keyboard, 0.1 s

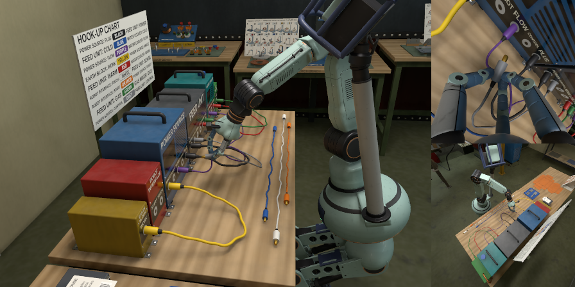R -36 594 1092, -49 87 10, -6 -15 99, 8, tips 0 -26 145, 5 1 148, -5 2 147. Base. Camera 719, -2 46 89, 100 5 0

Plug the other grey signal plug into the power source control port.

> a9 f7 w7 e4 z23 thumb 0 -3 2 index 2 2 5 middle -2 2 5
